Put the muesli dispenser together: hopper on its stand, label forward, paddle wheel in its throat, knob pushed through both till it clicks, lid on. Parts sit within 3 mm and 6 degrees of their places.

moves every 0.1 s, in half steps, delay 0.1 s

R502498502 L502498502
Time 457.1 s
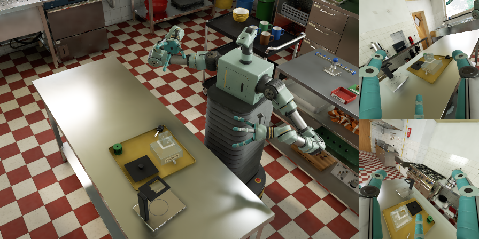C541 R486732642482507402404521519142t500418647i571541647m429541647e465783727 L570790563402507517515482597142t500582647i571459647m429459647e682827573

B502498494
B508493480
B515486461
B521480446
B523477440
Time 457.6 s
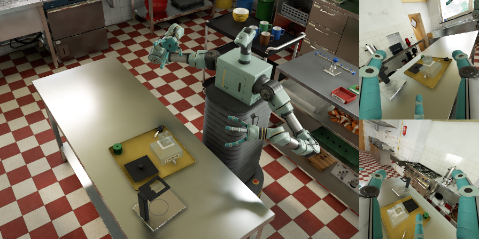C541 R478732652472507404406521529142t500418647i571541647m429541647e463784740 L553791565404507526525481595142t500582647i571459647m429459647e664827565

B522478442
B518482452
B512489468
hold
hold
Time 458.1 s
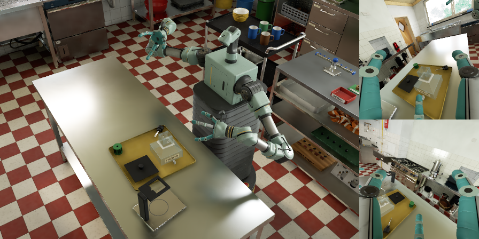C541 R462733672459507409412522542142t500418647i571541647m429541647e462783759 L524790575409507540538482591142t500582647i571459647m429459647e636827557

hold
hold
hold
hold
hold
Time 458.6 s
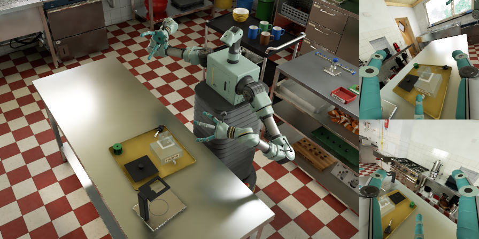C541 R463733670459507409412521542142t500418647i571541647m429541647e462783758 L525791574409507540538481591142t500582647i571459647m429459647e636827557

hold
hold
hold
hold
hold
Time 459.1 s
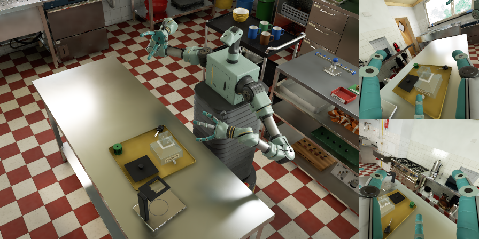C541 R463732670459507409412521541142t500418647i571541647m429541647e462783759 L526790574409507540538482591142t500582647i571459647m429459647e636827557

Rt500499500
Rt500494497i506503497m494503497
Rt500484490i514508491m486508491
Rt500478484i521512485m479512485
Rt500480484i520511485m480511485
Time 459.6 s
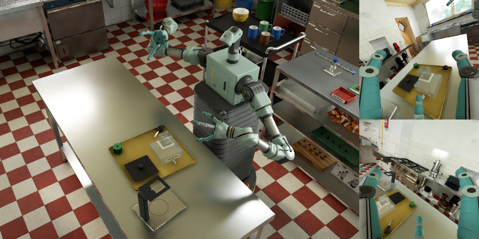C541 R463732671459507409412521541142t500403638i583547640m417547640e462783759 L526790574409507540538482591142t500582647i571459647m429459647e636827557

Ri513508489m487508489
hold
Rt500498498
hold
L500498502500500498500t500494500i495503500m505503500
L494502502502500492500t500488500i489506500m511506500
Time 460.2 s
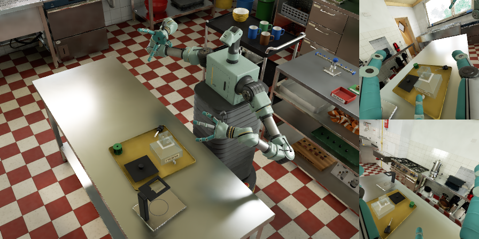C541 R463732671459507409412521541142t500391627i595555629m405555629e462783759 L526790574409507540538481591142t500582647i571459647m429459647e636827557

L484506504504498484500t500489500i490506500m510506500
L472512503509496472500t500491500i491505500m509505500
L464516505513496464500t500494500i491506500m509506500
L458518503515494458500t500495500i490506500m510506500
L454518501515494456500t500495500
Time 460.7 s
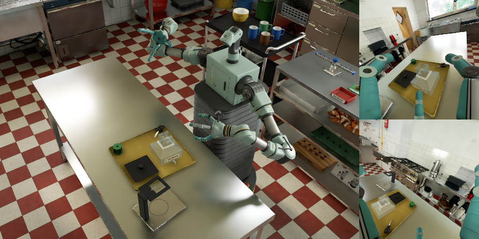C541 R463732670459507409412521542142t500391627i596555629m405555629e462783759 L520793574410520539532470590113t500566647i555468647m445468647e632816549

L454518501513494454500t500493500
L452518501513494454500t500494500i499500500m501500500
L452518501513494454500t500490501i482510499m518510499
L452518503513494456500t500500499i499500500m501500500
L452518503515494456500t500495500i494504500m506504500
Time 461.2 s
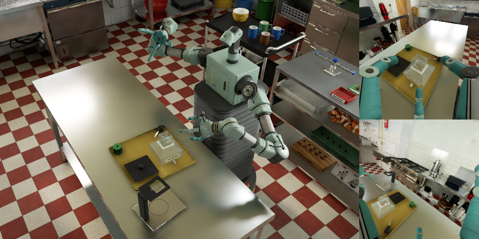C541 R463733670459507409412521542142t500391627i596555629m405555629e462783759 L509799574420546539515452587087t500556647i543475647m457475647e614807541

L452518503515494456500t500501499i508496500m492496500
L452518503515494454500
L452520505513494454500
L452522507513494454500t500501500
L454524507513494456500
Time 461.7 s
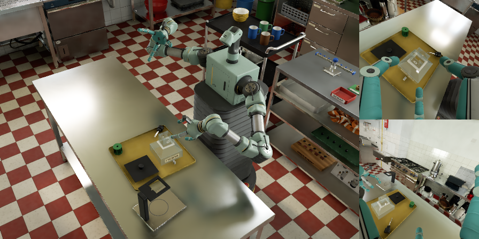C541 R463733671459507409412521542142t500391627i596555629m405555629e462783759 L499804575438566542493441581096t500556646i549472647m451472647e593801539

L456526509513494456500
L458528511513494456500
L460530513513494456500
L466530513513494458500
L474524511511496466500
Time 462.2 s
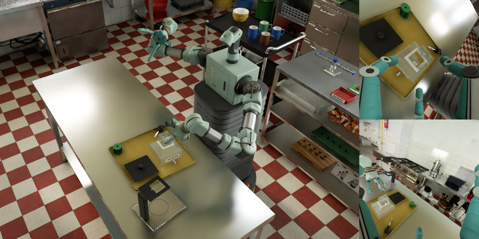C541 R463733671459507409412521542142t500391627i596555629m405555629e462783759 L489811577461578548469440574097t500557647i549472647m451472647e574795541

L484516508507496476500
L492508506504498488500
hold
hold
L504498500
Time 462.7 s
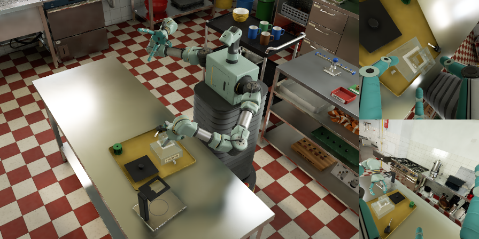C541 R463732671459507409412521541142t500391627i596555629m405555629e462783759 L486815579471581551459441570097t500557647i549472647m451472647e569794543

hold
hold
hold
L504496500
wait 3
L500508506
L496518514
L491534526
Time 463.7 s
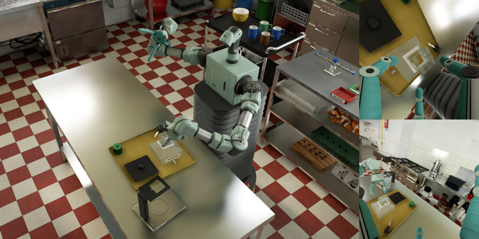C541 R463732671459507409412521541142t500391627i596555629m405555629e462783759 L486815579471581551459441570097t500557647i549472647m451472647e569795543

L487542532
L487544532e484540518
L487540528
L489534524
L492528520t500495500i497501500m503501500
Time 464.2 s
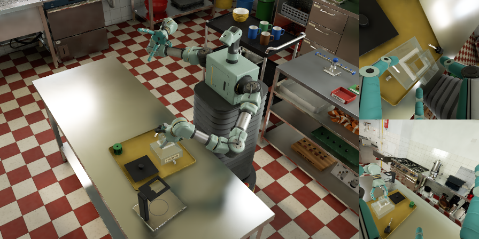C541 R463732671459507409412521541142t500391627i596555629m405555629e462783759 L483824585471581551459441570097t500557647i549472647m451472647e566802546

L496522516t500487500i490505500m510505500
L498514510
L500506506t500490500i490506500m510506500
Lt500503500i490506500m510506500
Lt500501500i493504500m507504500
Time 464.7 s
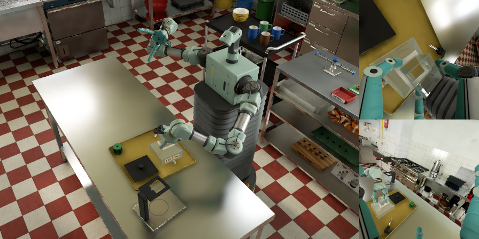C541 R463733671459507409412521541142t500391627i596555629m405555629e463783759 L482828588471581551460441570073t500544647i538478647m462478647e565804547

Lt500495499i494503499m506503499
Lt500485498i486507496m514507496
Lt500480495i477512492m523512492
Lt500482496
Lt500484496
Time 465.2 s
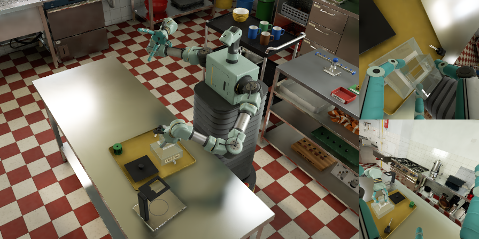C541 R463733671459507409412521541142t500391627i596555629m405555629e463783759 L482829588471581551459441570067t500541646i536480646m464480646e565804547

hold
hold
R502496496500498494500t500501501i499499501m501499501 L502486500
R500494494498496486500t500509506i489493509m511493509 L502470500
R498490488499494474500t500504503i497498502m503498502 L500446500506496496500
R494486486497492466500t500508506i489494508m511494508 L500430502512492490500
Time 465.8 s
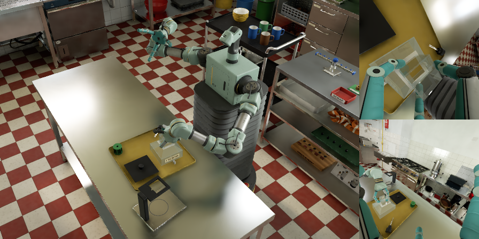C541 R463732670461509408412526540142t500396631i590552633m410552633e462783757 L482826588471581551459441570066t500541646i536480646m464480646e564802547

R492484484497490460500t500521511i471483515m529483515 L498422504518486484500t500486497i477511492m523511492
R490484482497488458500t500504503i493496504m507496504 L496424508525482479500
R490484482497488456500t500493496i509505493m491505493 L494426510529480475500
R492482482497488456500 L492430510531478473500
R490484484497490456500 L492430510529478473500
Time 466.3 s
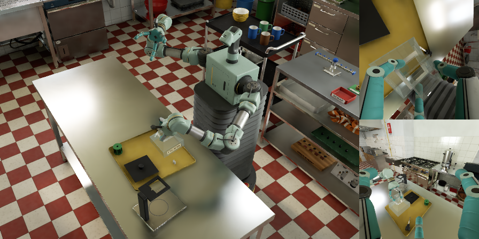C541 R460730666472517405422553533142t500400634i583548638m417548638e458780750 L481810589476576560443438554066t500540646i536479646m464479646e558794548

R490484484497490456500 L492432512529478473500
R490484484497488456500t500499499 L492430512529478475500i476510492
R492484482497488456500e487498456 L490434514531478475500
R492484480497488456500e487500454 L490434514531478473500
R492484480497490456500e487502452 L488434516531478473500m524511492
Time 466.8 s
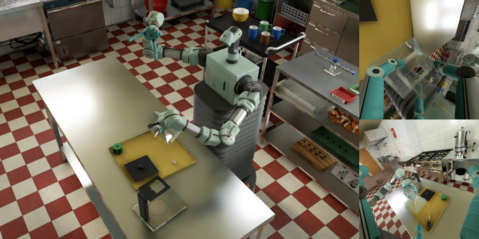C541 R458727662488522403441577525142t500396631i590552633m410552633e456779742 L478796592479566572424443530066t500540645i536479646m464479646e552789551

R492486480497490456500e489504454 L488434516531478473500
R492486480497490456500e491508458 L488434518531478475500
R492488480497488456500 L490434518531478473500
R495488478497488456500 L488434520529478473500
R497492478497488456500 L488436520529478473500i475510492m524511492e471498523
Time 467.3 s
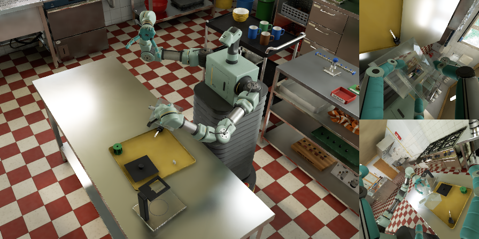C541 R456724658504521402469593519142t500396631i590552633m410552633e454779733 L475782596479552583410457504066t500539645i536479646m464478646e547787554

R497492478497490458500 L488436520529476473500e473500521
R498494482497492466500 L488436520531476475500
R500496486497494476500 L488436520531478473500
R504496492498496486500 L487436522531478473500
L485436522531478473500t500488497i475509492m524511492
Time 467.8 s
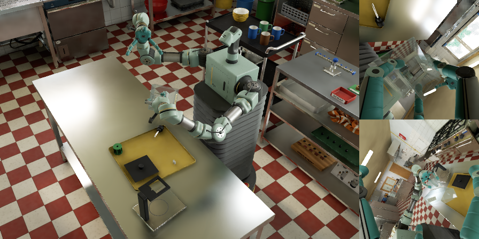C541 R455724654515517403493599516142t500396631i590552633m410552633e453781726 L471768600473538588404478481066t500539645i537478646m465478646e542787558

L485436522531476475500
L487436522531478475500
L487436522531478473500
L487436522531478473500t500489498i474508492
L487436522533478473500
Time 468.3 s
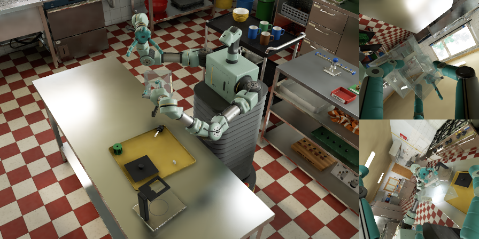C541 R455723654516516403495599516142t500396631i590552633m410552633e453781726 L467754605465525590407504463066t500539645i537478646m465478646e538787562

L487436522533476473500e475502523
L487436522531478473500e475502527
L488434520531478473500i474508493m525510492
L490434520531478475500
L492436518531478475500
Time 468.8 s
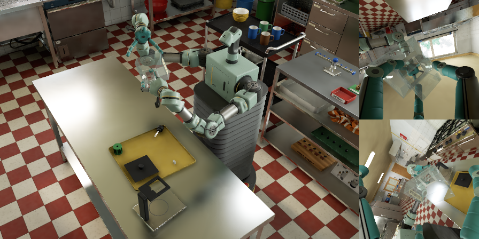C541 R455724654516516403495599516142t500396631i590552633m410552633e453781726 L463740609454513588418532452066t500538645i536478646m465478646e534787567

L494448516525482479500
L498460510518486484500t500496499i473506492m526507491
L500476506m526506492
Lt500497500i474505493m525505493
L504496500502500500500i474504493m524504493
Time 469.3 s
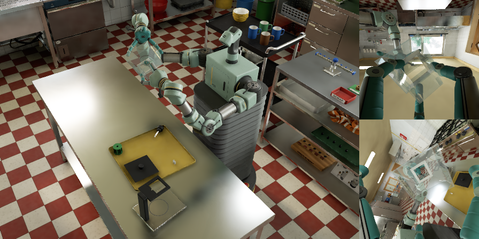C541 R455723654516516403495599516142t500396631i590552633m410552633e453781726 L460731612445508583429549449062t500534645i537479646m465480646e532785569

Lm525504493
Lt500497499
hold
Lt500498499m525503493
R506496500 Li473503493
R508494498 L506496500
hold
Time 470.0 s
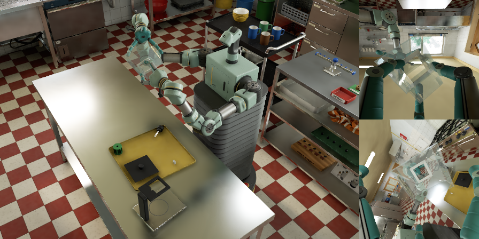C541 R455723654516516403495599516142t500396631i590552633m410552633e453781726 L461731612445507583429549449062t500534645i536479646m465480646e532785569

hold
Lt500498500
hold
hold
R500500496498496500500
R496504488496492498500
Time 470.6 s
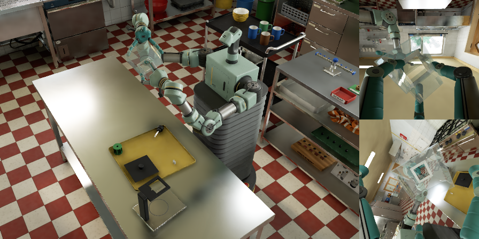C541 R456723653516516403495599516142t500396631i590552633m410552633e453781726 L461731612445507583429549449062t500535645i536479646m465480646e532785569

R495510476494488496500
R495512462494488496500
R503512452496490496500
R511508446
R515504448
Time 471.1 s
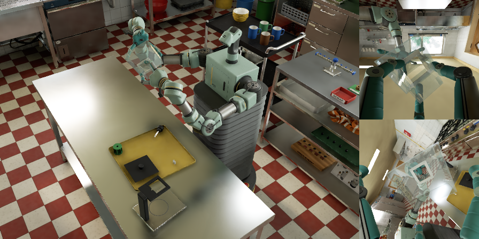C541 R455725647524512404497599512142t500396631i590552633m410552633e453785719 L461731612445507583429549449062t500535645i536479646m465480646e532785569

R517502456t500504504i496498503m504498503
R513500468t500512509i489494508m511494508
R511500478t500513510
R506500488t500513509i492495507m508495507
Rt500511507i490494508m510494508 L504498500i482507496m517506496
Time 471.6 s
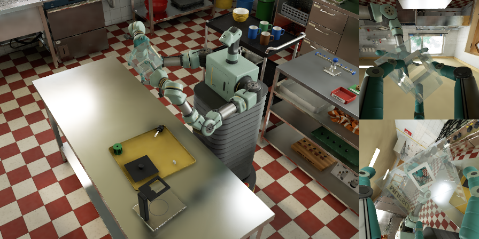C541 R457726639525512404497599512142t500407640i581547639m419547639e453785715 L461731612445507583429549449062t500535645i536479646m465480646e532785569

Rt500510505i490494506m510494506 Lt500499500i493501499m507501499
Rt500499499i492496503m502499500 Lt500501500i500499500m499499500
Rt500503500i490494504m511493504 Lt500502500i501498500m498498500
Rt500511503i482490507m520488508 Lt500503500i502498500m498498500
Rt500518506i477486508m527484510 Lt500505500i503497500m497498500
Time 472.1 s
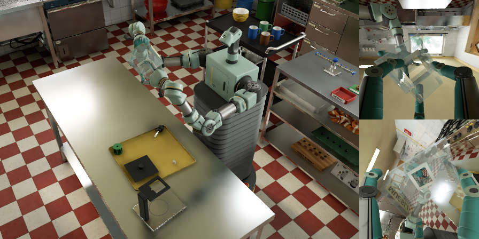C541 R457727639524512404497599512142t500413643i575543644m423544642e453785714 L461731612445507584429549450066t500536645i539478646m462479646e532785569

Rm526484509 Lt500514501i510493500m491494500
Rt500517505 Lt500513501i508495500m492495500
Rm524484508 Li504498500m495496500
Rt500517505m524483508 Lt500504500
Li499501500
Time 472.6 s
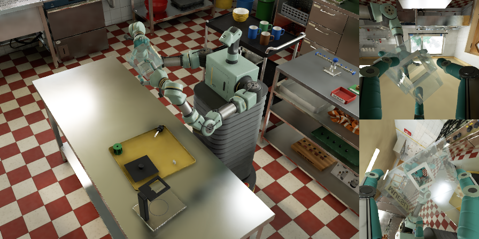C541 R457727638524513404497599512142t500414644i573542644m425544643e453785714 L461731612445507583429549450089t500551646i546473646m455474646e532786569

hold
hold
Ri479488507m523482508
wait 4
Rt499518505i480488506m523481508
hold
hold
Rt499518506i482488506
hold
hold
R500494514t499520506i483489506m523481508 L512496488
R495494532502500502500e500498516 L523496473
R485494562510502504500 L535496451498500500500
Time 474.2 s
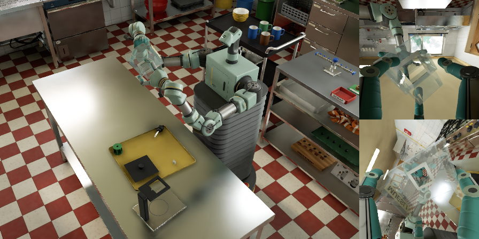C541 R456727640525513404497599512142t500413643i573541645m424543643e453785716 L461731611445507583429549450089t500552646i546474646m455474646e533785567

R476498585520502506500t499519506m522481508 L544502435496498500500t500496500i496502500m504502500
R467504607530504509500 L544522423488496500500t500488500i489506500m511506500
R463510617538504511500t499520506i484489506 L536548421480494502500t500488500
R457516619542506513500t499520506 L520578426472492501500t500488500i490506500m510506500e547518459
R455522617544504513500t499520506 L505600438468490501500t500488500i490506500m510506500
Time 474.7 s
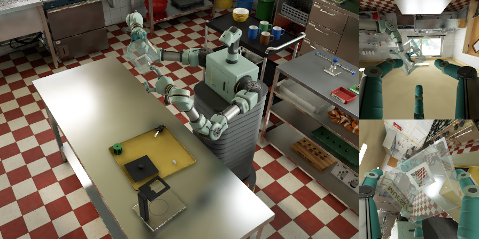C541 R449729660521532408491595531142t500413643i573541645m424542643e455772736 L469737596443513581430545444068t500541646i537479646m464479646e543787558

R453528613544504513500t499520506i485489506m522480508 L491614454466490501500t500496500i496502500m504502500
R451532613544504513500t499520507 L479622467464490501500t500495499i493504499m507504499
R451536611544506513500t499520507 L470624479462490501500t500497500i498501500m502501500
R451538609546506513500t498521507 L466624489462488501500i496502500m503502500
R451542607546506515500t498521506i486489505 L462622495464488501500t500497499i496502499m504502499e508546506
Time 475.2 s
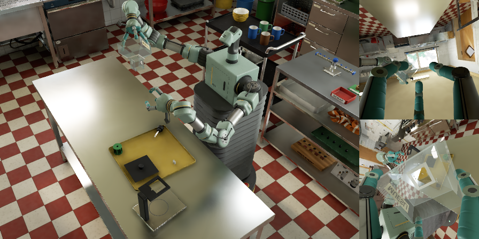C541 R438737685514562423485578561142t500413644i573541645m424542643e463757754 L464763587437533570435527429048t500531646i528484646m472484646e550796554

R449544605546504515500t498521506 L458622501464488501500t500491497i487508496m513508496e500548514
R450548603546504515500t498521506 L454622503464490501500t500498500i498501500m502501500
R450550601546504513500t498521506 L450620507464490501500t500493499i492505498m508505498
R450550601546506513500t498521506i487490505 L448618509462488503500t500505502i505497502m494497502
R450550601546506513500t498521506e526456511 L446618511464488503500i505497502m495497502
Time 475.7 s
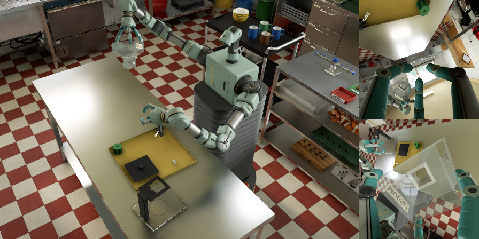C541 R426748709504585448481552583142t500414644i573541645m424543643e471746762 L454791587431549554441506419031t500524645i520489645m480488644e550806557

R450550601546504515500t498521506e524458507 L444616513464488501500
R450548601546504515500t498521506i488490505e522462503 L442614513464488501500
R450546601546504515500t498522506m522479508 L438612513462488501500
R454544599544506513500t498522506 L436612512464488503500
R462536581536504511500t498522507 L434608512464488503500
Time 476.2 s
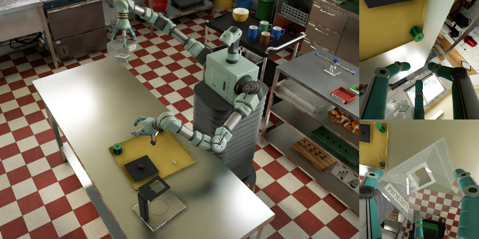C541 R414760732493598479480519596142t500414643i573541644m424542643e475739764 L440817589427560532448482416044t500530646i526485647m474485647e545814565

R475524559526502509500t498522507i489491505 L434602512466490501500
R487510534516502504500t498522507 L444582509470492501500e463508545
Rt498522507m521479508 L460560505478494501500e471500533
Rt498522507 L480530502
Rt498522506 L494510500
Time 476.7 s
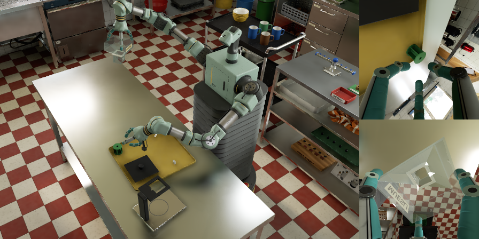C541 R408765743489599495482503598142t500413644i574541645m424542643e475739764 L427837591425564513454463419044t500530646i526485647m474485647e539816573

Rt498522506i489491504 L502500500
Rt498522506i490491504 L504498500500498500500
Rt498522506
Rt498522506
Rt498522507m521478508 L502498500
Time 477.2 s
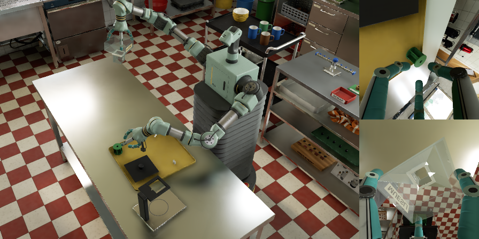C541 R408765743489599495482503598142t500414644i574541644m424543643e475739764 L426838591424564512455462419044t500530646i526485647m474485647e539817573

Rt498522507 L492504502
Rt498522507 L482512504
Rt498522506 L470522505
Rt498522506 L462528507
Rt498522506 L462530507
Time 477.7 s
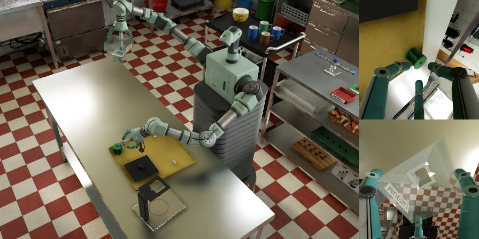C541 R408765743489599495482503598142t500414644i574541644m424542643e475739764 L422841592425565512455462419044t500530646i526485647m474485647e535816578

Rt498522506i490492504 L468526505t500496500i496502500m503502500
Rt498522506 L478518503t500495500i495503500m504503500
Rt498522506 L486510502m504503500
Rt498522506 Lt500495500i495503500m504503500
Rt498522506 Lt500495500i495503500m504502500
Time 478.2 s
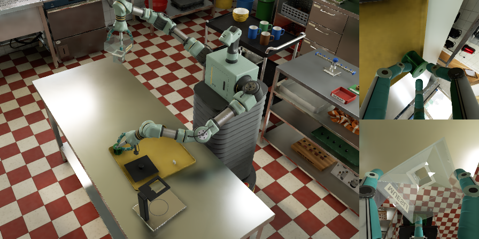C541 R408765743489599495482503598142t500414643i574541644m424543643e475739764 L415846593425564512455462419034t500525646i522488647m478488647e530815584

Rt498522507m521477508 Lt500495500i495503500m505502500
Rt498522507 Lt500495500i495503500m505502500
Rt498522506 Lt500495500i495503500m505502500
Rt498522506 Lt500495500i495503500m505503500
Rt498522506 Lt500495500i494503499m506503499
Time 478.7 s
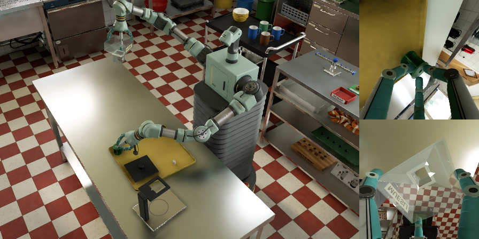C541 R408765743489599495482503598142t500414643i573541644m424542643e475739764 L415846593424564512455462419020t500517646i515492647m483491647e530815584

Rt498522506 Lt500495500i494503499m506503499
Rt498522506 Lt500494500i498501499m506502499
Rt498522507 L504500500t500494500m506502500
Rt498522507 Lt500493499m506502500
Rt498522507 Lt500492499m506502500
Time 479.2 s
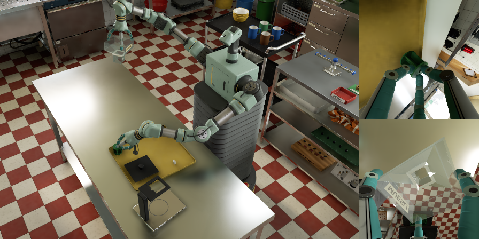C541 R409765743489599495482503598142t500413643i573541644m424542643e475739764 L415845593424564512455462419012t500512648i514491648m488495647e530815584

Rt498522506 Lt500492498m507502499
Rt498522506 Lt500495498
Rt498522506 Lt500494496i490506495m508503495
Rt498522506 L504504498t500490494i483510491m514506491
Rt498522506 L504490498t500486492i479512488m518508488
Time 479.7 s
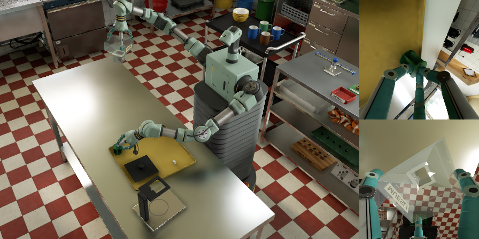C541 R409765743489599495482503598142t500414643i573541644m424542643e475739764 L415845593424564512455461419007t500508647i515491648m492497647e530815584

Rt498522506 L506472498m516507489
Rt498522507 L508442500502502502500
Rt498522507 L514416502504504504500t500492495i487509492m511504493
Rt498522507 L528394505510510510500m511505494
Rt498522506 L546384507518514514500t500492496
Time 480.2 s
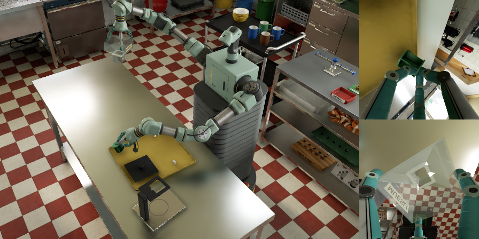C541 R408765743489599495482503598142t500413643i573541644m424542643e475739764 L416836593424563514454462419001t500506646i510493646m493498646e531811579

Rt498522506 L564386508522518519500
Rt498522506 L576390510526520521500t500490495i488508492m513506492
Rt498522506 L586398514525522523500t500489494i487509491m514507491
Rt498522506 L592402516527522523500t500488493i485510490m516508490
Rt498522506 L598406518527522523500
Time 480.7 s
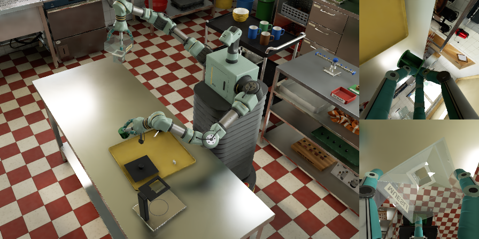C541 R408765743489599495482503598142t500414643i573541644m424542643e475739764 L430812596419548534448469420001t500506646i509493646m493498646e543814567

Rt498522507m520478508 L602410518527522523500
Rt498522507 L604414519525522525500t500488493e553538479
Rt498522506 L604414519525522525500
Rt498522506 L602416518525522523500
Rt498522506 L596416516526520521500
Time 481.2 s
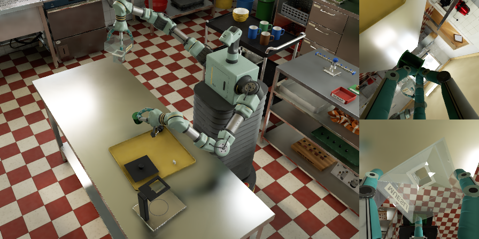C541 R408765743489599495482503598142t500414643i573541644m423542643e475739764 L452792600419525554441474424001t500506646i509493646m494498646e556821561

Rt498522506 L578430514522518519500
Rt498522506 L558446511516514514500
Rt498522506 L532470507510508508500
Rt498522506 L516484502t500492496i490507494m511505494
Rt498522506
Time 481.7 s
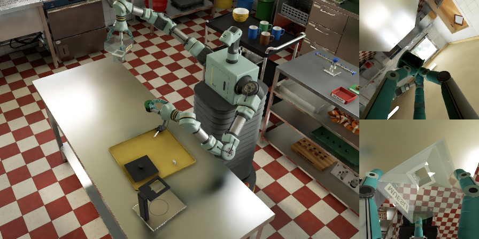C541 R408765743489599495482503598142t500414643i573541644m423542643e475739764 L465780603424509564436477427001t500506646i509493646m494498646e560824560

Rt498522506
Rt498522506 Lt500491495m511505493
Rt498522506 B500500501
Rt498522506 B501504509
Rt498522506 B502511525
Rt498521506 B503520542
